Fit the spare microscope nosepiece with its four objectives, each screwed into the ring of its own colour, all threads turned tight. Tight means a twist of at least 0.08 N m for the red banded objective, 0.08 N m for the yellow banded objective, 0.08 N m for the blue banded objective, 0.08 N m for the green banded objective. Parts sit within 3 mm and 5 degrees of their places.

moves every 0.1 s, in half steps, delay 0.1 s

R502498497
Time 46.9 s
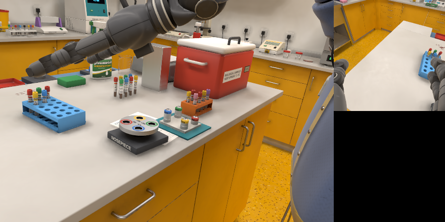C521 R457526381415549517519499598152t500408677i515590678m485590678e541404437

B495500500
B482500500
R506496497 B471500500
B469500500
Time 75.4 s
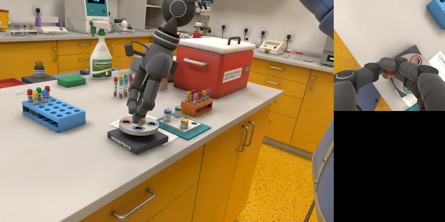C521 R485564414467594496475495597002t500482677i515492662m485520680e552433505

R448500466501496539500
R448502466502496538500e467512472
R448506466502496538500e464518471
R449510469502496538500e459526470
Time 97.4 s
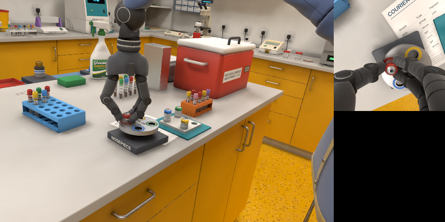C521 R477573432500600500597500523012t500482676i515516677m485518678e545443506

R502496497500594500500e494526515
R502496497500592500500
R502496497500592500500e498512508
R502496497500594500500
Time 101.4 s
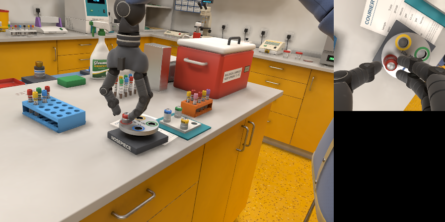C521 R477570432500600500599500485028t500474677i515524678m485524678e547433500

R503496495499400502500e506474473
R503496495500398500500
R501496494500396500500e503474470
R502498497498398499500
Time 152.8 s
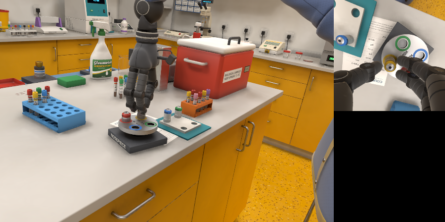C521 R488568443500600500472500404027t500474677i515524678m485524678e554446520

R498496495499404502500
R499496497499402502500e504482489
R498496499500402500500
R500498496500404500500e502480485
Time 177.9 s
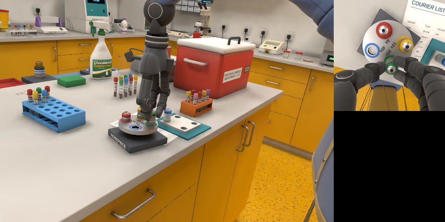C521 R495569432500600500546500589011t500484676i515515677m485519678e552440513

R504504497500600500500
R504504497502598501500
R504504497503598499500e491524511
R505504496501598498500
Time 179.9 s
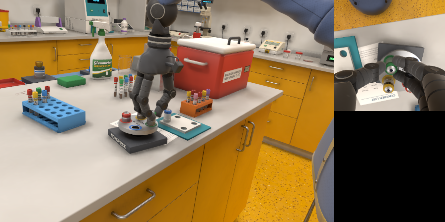C521 R496569433500600500419500441011t500483676i515515677m485518677e549457522

R500502496500532500500e510470490
hold
hold
hold
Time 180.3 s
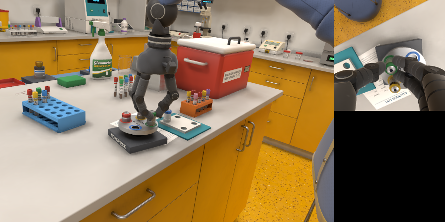C521 R496569432500600501409500459011t500483676i515515677m485518678e551450519

Rt500508497i500496498m500494498
R499498497500498500500t500500499i500499500m500499500
R499494497500486500500t500498500i500501500m500501500
R499488497500466500500t500497500i500503500m500503500
R500486500500438500500t500497500i500504500m500504500e511482497
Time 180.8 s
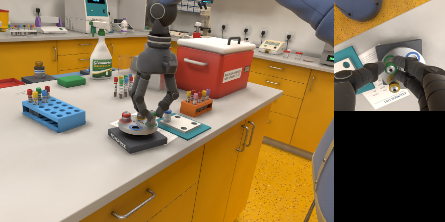C521 R496569432500600500411500455014t500480677i515515677m485519678e551449519

R500486500500416500500t500495500i500507500m500506500e512476495
R501490498498406499500t500495500i500507500m500504500e507482495
R499494497498402499500m500502500e506486494
R498498499500402500500i500503501
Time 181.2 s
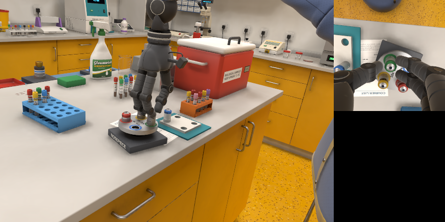C521 R496567433500600500449500414025t500475677i515522677m485524678e553445518

R498498499500402500500e504486493
R499498497500402500500
R497498496500402500500e503484490
R497498496500404500500
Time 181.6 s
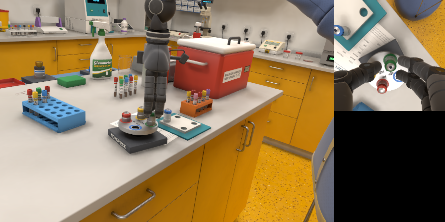C521 R495567433500600500520500402029t500474677i515525678m485524678e553441515

R498498495499404502500e506482490
R500498496497402501500
R500496496500402500500e504482489
R500498496500402500500
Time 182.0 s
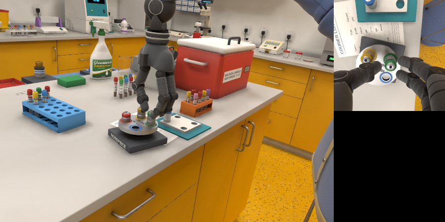C521 R495567433500600500579500439029t500474677i515525678m485524678e555437513

R501498494500402500500e503482486
R501498494500402500500
R502498497500404500500e505482487
R503498495498404499500
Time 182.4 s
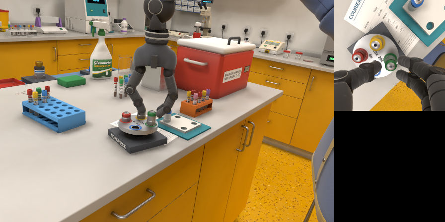C521 R495567432500600501600500508029t500474677i515525678m485524678e555432509

R502498497500402500500e505482487
R501498494499402502500
R503496495500402500500e506480485
R504496497498404499500
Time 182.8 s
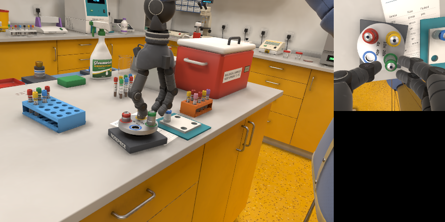C521 R495567431500600500569500573029t500474677i515525678m485524678e556428506

R504496497498402499500e508480486
R504500497500402500500
R504502497500402500500
R504504497500404500500e504486484
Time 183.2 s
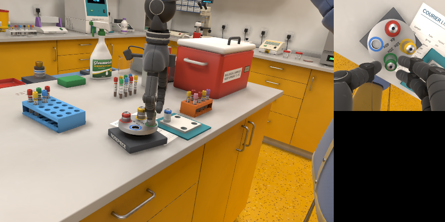C521 R495567431500600500503500600029t500474677i515525678m485524678e558423502

R503506499500418500500
R502508497498436499500
R501508498498460499500
hold
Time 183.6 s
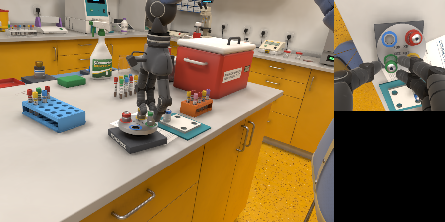C521 R496569431500600500445500584029t500474677i515525678m485524678e558421498

R502498497
hold
hold
hold
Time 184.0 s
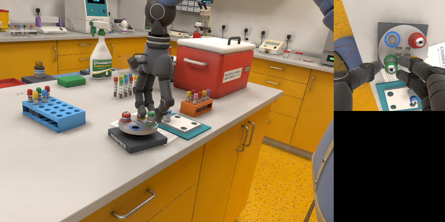C521 R496569431500600500440500580029t500474677i515525678m485524678e558421498

R501500498t500505500i500494500m500496500
Re498498499
R502502497t500505500m500496500
Rt500505500i500494500m500496500
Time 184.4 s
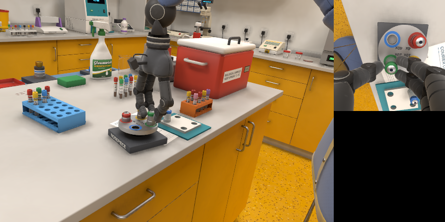C521 R496570432500600500440500580021t500478677i515520678m485521678e558421498

R501500498502504501500t500505500i500498500m500496500
R501498498502510501500t500505500i500499500m500501500
R502498497500522500500t500503499i500497499m500499500
R499498497500538500500t500508496i500492497m500494498
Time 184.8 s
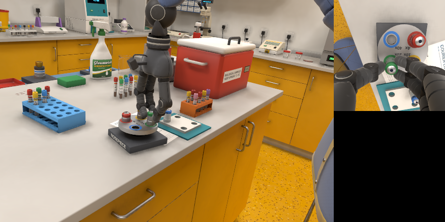C521 R496570431500600501444500583016t500481677i515519679m485520678e558421498

R499500497500564500500t500513494i500487495m500488496
R499498497500586500500t500514494i500487495e494522519
R499498497502594501500t500514494i500487495m500489496
R499498497502598501500m500491497
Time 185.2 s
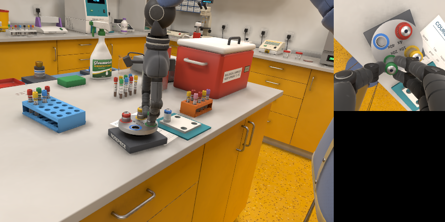C521 R495570431500600500493500600012t500482676i515517678m485517677e557424501

R499496497502598501500e493524521
R499496497500598500500
R501498498500598500500e493522517
R501496498500598500500
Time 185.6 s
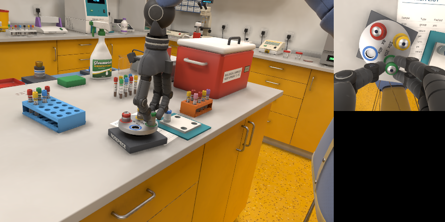C521 R495570432500600500561500579012t500483676i515517678m485517677e555429505

R501496498503596499500
R501498498501596498500e493524517
R503498499500598500500
R503496499502598501500
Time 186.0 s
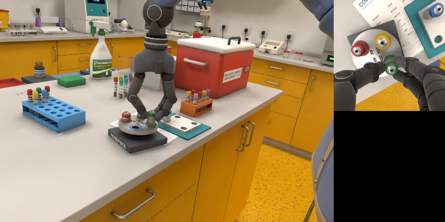C521 R494570432500600500598500519012t500483676i515517678m485517677e554433509

R503496499503598499500e494522515
R504498497501598498500
R504496497500596500500e497520517
R504496497502596501500
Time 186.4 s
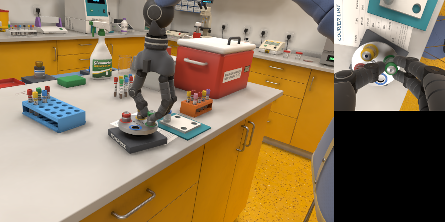C521 R495570433500600500586500448012t500482676i515517678m485517677e553438512

R505498496502598501500e495522513
R505496496500598500500
R505496496500598500500e497522514
R505496496501596498500
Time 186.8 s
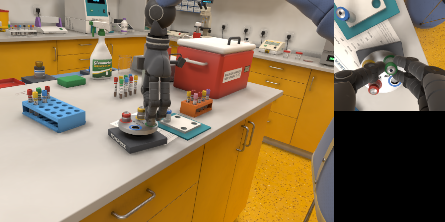C521 R495570433499600500529500404012t500482676i515516678m485517677e553442515

R506496494501596498500e496520511
R506496494500596500500e498520512
R504496493500598500500e497522514
R504496493500598500500e494522510
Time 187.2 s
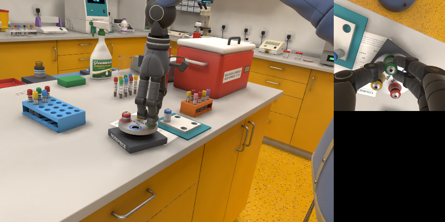C521 R496570433500600500459500409012t500482676i515516678m485517677e552446517

R504496493500596500500e496522511
R504496493500580500500e496518507
R501496494500556500500
R501496494500530500500
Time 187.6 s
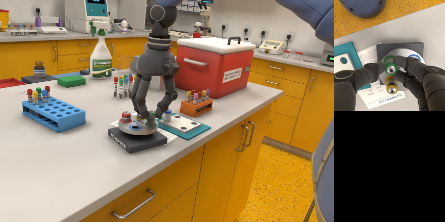C521 R496570433500600500413500452012t500482676i515516678m485517677e551449519

hold
hold
R501494494t500513495i500490497m500492497
R501492494500496500500t500506498i500496499m500496499
R500486496500482500500t500499500i500501500m500501500
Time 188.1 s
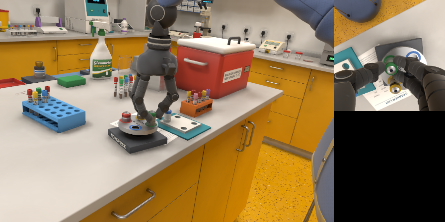C521 R496570433500600500409500460012t500482676i515517678m485517677e551450520

R500482496500464500500t500498500i500502500m500502500
R500480496500438500500t500497499i500503499m500503499e509482496
R501486498500414500500t500497499i500504499m500503499e508478493
R500492500500404500500t500495500i500506500m500505500e508482493
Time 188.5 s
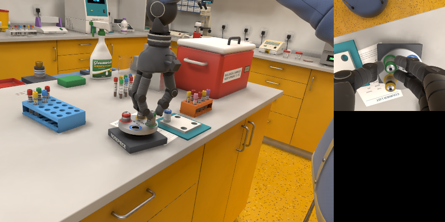C521 R496568433500600500422500437018t500479677i515519678m485520678e552448519

R498496499500404500500m500504501e506486494
R498498499500402500500
R498498499500402500500e504484493
R499498497500404500500
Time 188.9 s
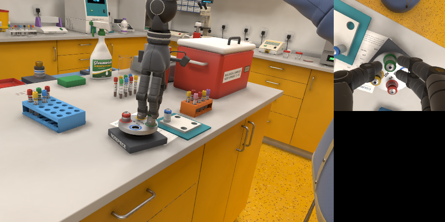C521 R496567433500600500483500401027t500475676i515524678m485524678e553443517

R497496496500404500500e503484490
R497498496500404500500
R497498496500402500500e504484489
R500498496498402499500
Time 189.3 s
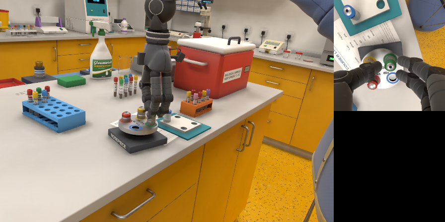C521 R495567433500600500553500415027t500474676i515524678m485524678e554439514

R500496496500402500500e506482490
R500498496500402500500
R501498494500402500500e503480486
R501498494498402499500
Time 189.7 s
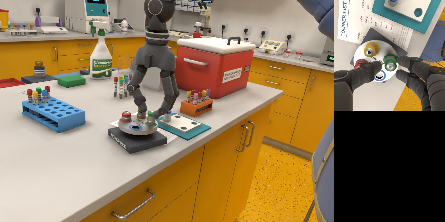C521 R495567432500600501596500472027t500474676i515524678m485524678e555435511

R503496495500402500500e507480488
R503498495499404502500
R502498497499404502500e505482487
R502498497500402500500
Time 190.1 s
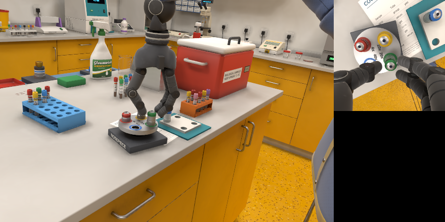C521 R495567432500600500590500543027t500474676i515524678m485524678e556431508

R501496494500402500500e505480482
R503498495498404499500
R504496497498402499500e508482486
R504498497500402500500
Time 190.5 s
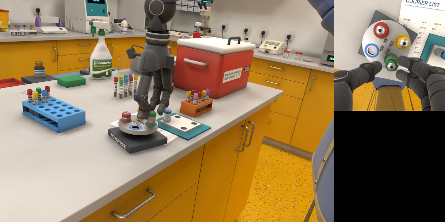C521 R495567431500600500539500592027t500474676i515524678m485524678e557426504

R504500497500402500500
R504502497500404500500e503486486
R503508499500418500500
R504510497498436499500
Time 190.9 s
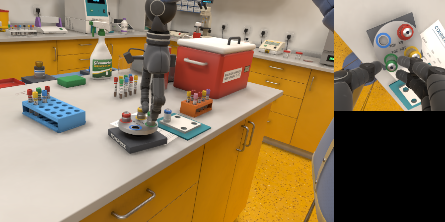C521 R496568431500600501468499595027t500474676i515524678m485524678e558422500

R503508499498460499500e497500496
R501502498500484500500
hold
hold
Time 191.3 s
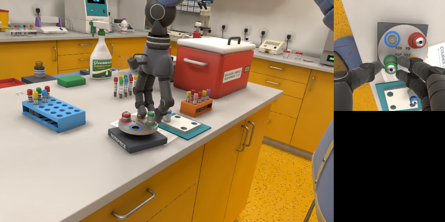C521 R496570432500600500439500580027t500474676i515524678m485524678e558421498

R501498498t500501500i500499500m500498500
R501500498t500505500i500495500m500495500
R502502497
R502502497t500505500i500495500m500495500
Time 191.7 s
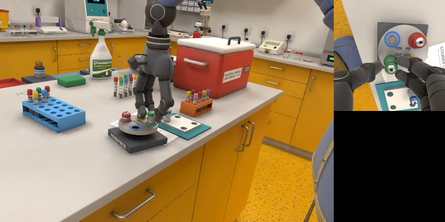C521 R496570432500600500440500580023t500477676i515522678m485521678e558421498

R502500497500504500500t500505500i500495500m500495500
R502498497500510500500t500505500i500501500m500500499
R500498496500522500500t500505500i500501500m500501500
R500498496500538500500t500503499i500496499m500496499
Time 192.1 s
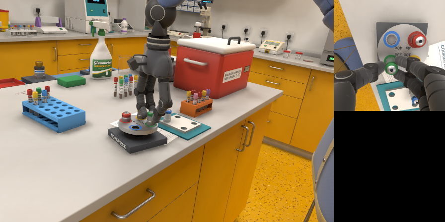C521 R496570431500600500444500583016t500482677i515520678m485520678e558421498

R499498497502564501500t500507496i500490497m500490497
R498498499502586501500t500512494i500486495m500485495e493520517
R497498496502596501500t500514493i500487495
R497498496500598500500m500489496e494524519
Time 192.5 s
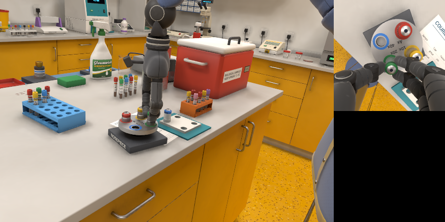C521 R496570431500600500493500600012t500482676i515518678m485516678e556424501

R499496497500596500500t500514494
R499496497502596501500i500488496
R498496499502598501500e492524518
R500496500500598500500
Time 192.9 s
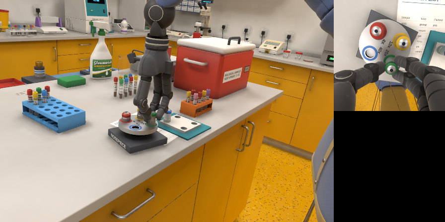C521 R495570431500600500561500580012t500483676i515518678m485516677e555429505

R500496500500598500500e495522518
R500496500502598501500
R501496498503598499500
R503496499500598500500e495524518
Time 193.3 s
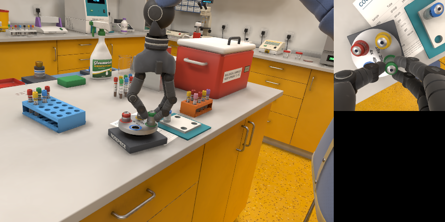C521 R495570432500600500598500519012t500482676i515518678m485516677e554433509

R503496499500598500500
R503496499502598501500
R504496500503596499500e497522514
R505496498501596498500
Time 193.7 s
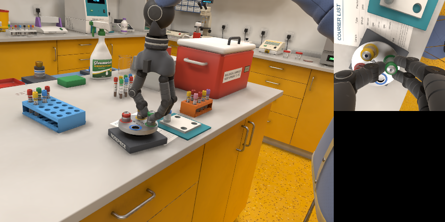C521 R495570433500600500586500448012t500482676i515517678m485516677e553438513

R505496498500598500500e498520515
R505496498500598500500m500491497
R506496497502598501500
R505496496503596499500e494520510
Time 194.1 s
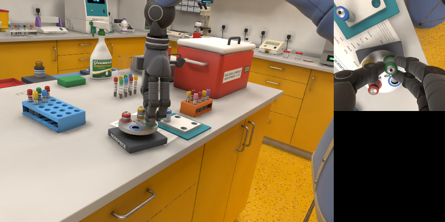C521 R495570433500600500529500404012t500482676i515517678m485516677e553442516

R506496494501596498500
R506496494500596500500e498520512
R506496494500598500500e498518512
R506496494500596500500e495520509
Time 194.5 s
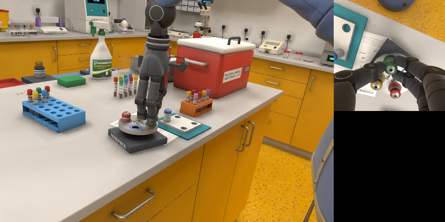C521 R496570433500600500459500409012t500482676i515517678m485515678e552446518

R504496493501596498500e494520510
R504496493501578498500e494518506
R504496493500554500500e497514505
R504496493500530500500
